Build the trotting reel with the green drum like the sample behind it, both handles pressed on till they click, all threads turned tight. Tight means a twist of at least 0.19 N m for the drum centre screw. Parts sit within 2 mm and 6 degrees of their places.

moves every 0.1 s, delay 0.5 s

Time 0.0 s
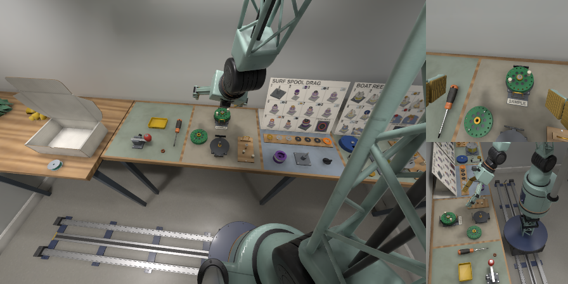C554 R507614396482575563597524500176e538444296

hold
B500501499
B500504497
B500509493
B500514490
B499518487
B499522484
B499526480
B498530477
B497535474
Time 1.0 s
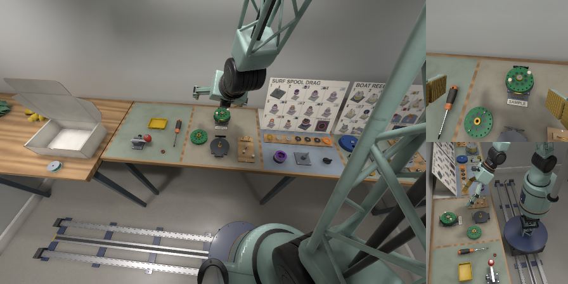C554 R507614396482575563597524500176e538444296

B496539472
B495543469
B493546466
B491550464
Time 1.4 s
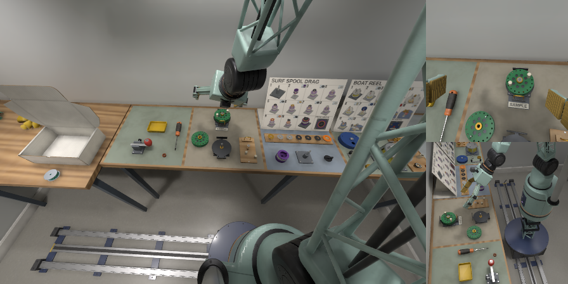C554 R507615396481575563597524500176e538444295

B490554462
B488557460
B484559458
B482561456
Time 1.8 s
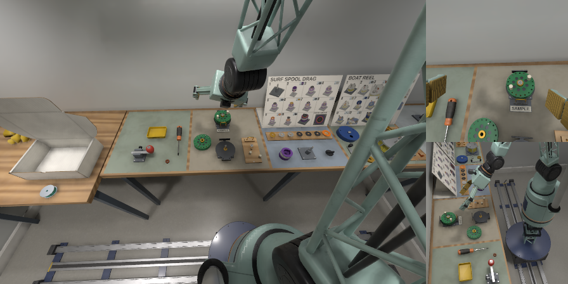C554 R507614396481575563597524500176e538444296

B480563455
B476565454
B473566453
B471566452
